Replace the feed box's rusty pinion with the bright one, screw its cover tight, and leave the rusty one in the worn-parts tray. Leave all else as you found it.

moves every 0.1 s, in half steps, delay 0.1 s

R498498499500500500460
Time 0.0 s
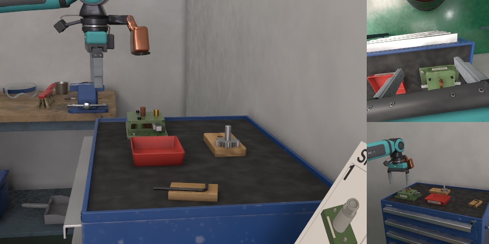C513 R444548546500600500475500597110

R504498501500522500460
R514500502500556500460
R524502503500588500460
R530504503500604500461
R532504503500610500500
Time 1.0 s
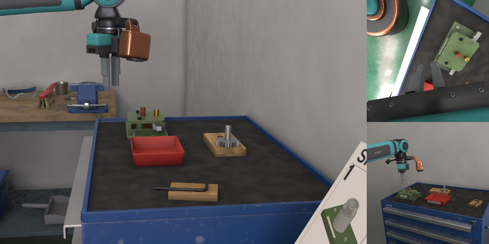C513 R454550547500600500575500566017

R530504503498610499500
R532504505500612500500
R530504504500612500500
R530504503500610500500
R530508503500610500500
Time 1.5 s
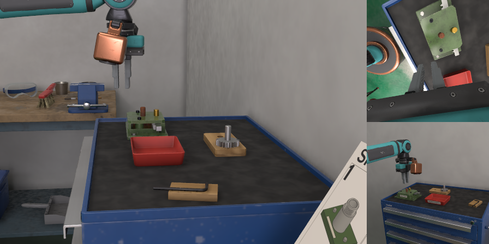C513 R461551548500600500600500492017

R532512503500610500500
R532516505500610500500
R532522505500610500500
R528532504500602500500
R524542503500590500500
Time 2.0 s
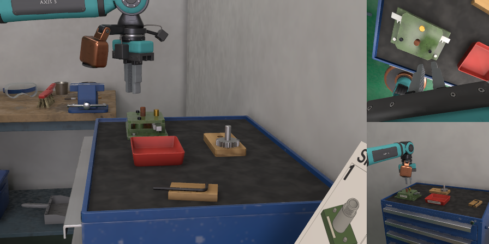C513 R468554548500600500564500424017

R516546501500566500500
R510542501500540500500
R504530501
R500516500
R498506501
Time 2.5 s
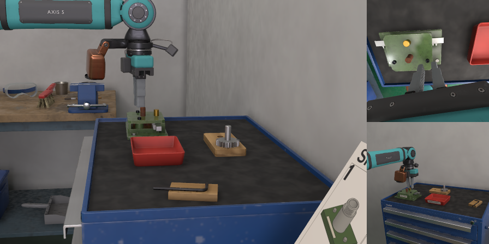C513 R471563549500600500532500405017

hold
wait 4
R496496499
R496494501
hold
hold
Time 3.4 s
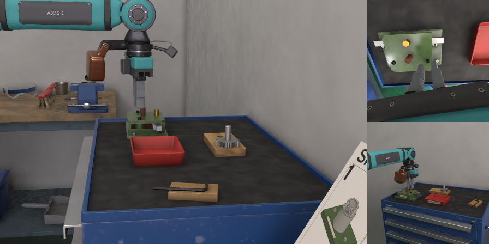C513 R471563549500600500532500405017

hold
R498500499
R498516499
R498534501
R498542501
R499540504
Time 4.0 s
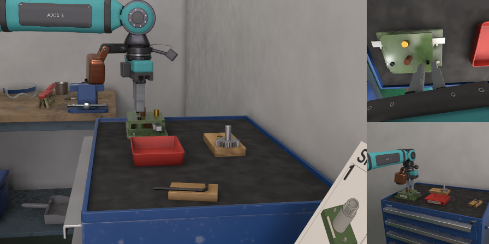C513 R471566549500600500532500405017

R498524501
R498512501
hold
hold
R498498501501500498484
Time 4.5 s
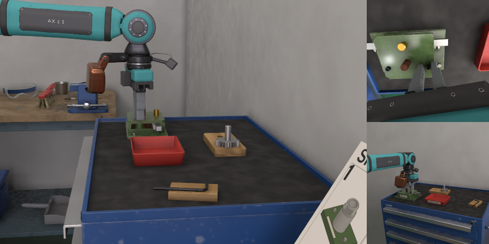C513 R471571549500600500532500405017

hold
hold
hold
R498496501500494500500
R498496501500456500500
R498496501500410500500
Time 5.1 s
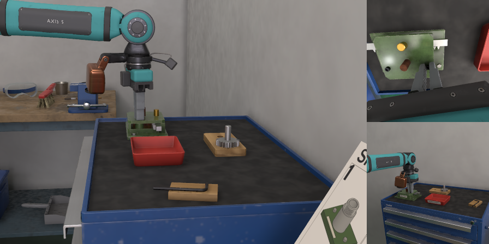C513 R471571549501600500532499405009

R498496501500376500500
R498496501500360500500
R498496501500358500500
R497496503500356500500
R497496503500356500500
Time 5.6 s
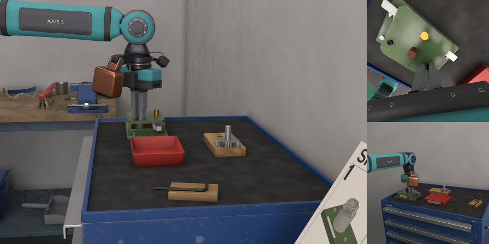C513 R471571549500600500590500456009

R497496503500356500500
R497496503500356500500
R498496501500356500500
R498496501501356498500
R498496501501356498500
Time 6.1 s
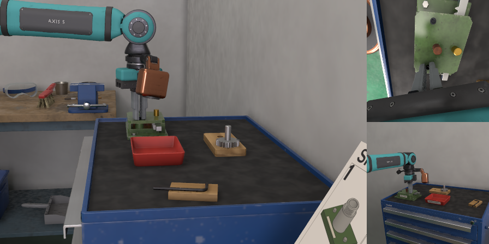C513 R471571549499600500584501554009

R497496503501356498500
R497496503500356500500
R497496503502356501500
R497496503502358501500
R498496501502358501500
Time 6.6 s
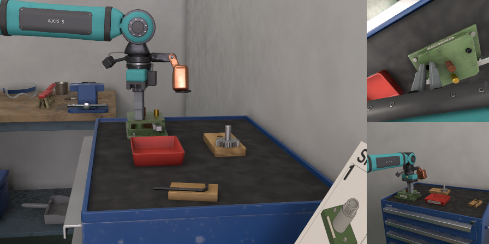C513 R471571549500600499496501600009

R498496501502358501500
R498496501502356501500
R498496501502356501500
R497496503500356500500
R497496503500356500500
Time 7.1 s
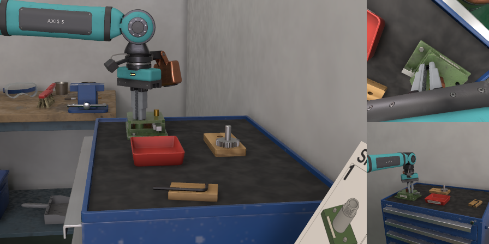C513 R471571549500600500413500548009

R497496503500356500500
R498496501500356500500
R498496501499358502500
R498496501499358502500
R498496501499358502500
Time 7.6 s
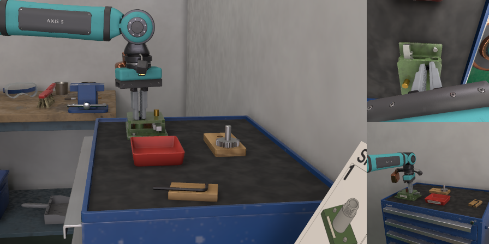C513 R471571549501600500413501450009

R498496501500364500500
R498496501500402500500
R498496501500446500500
hold
hold
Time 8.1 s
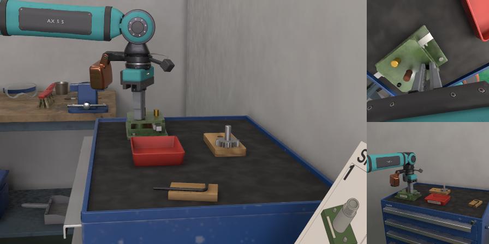C513 R471571549500600500478500403009

hold
hold
R498496501500546500510
R498496501500592500508
R498496501500628500500
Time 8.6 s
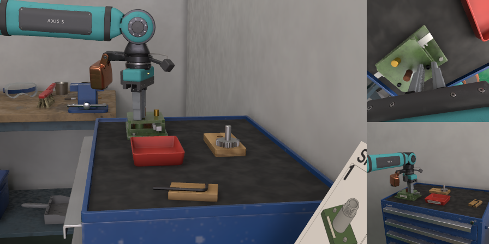C513 R471571549500600500469500405018

R498498499500640500500
R498498499500642500500
R498498499500644500500
R498498499500644500500
R498498501501644498500
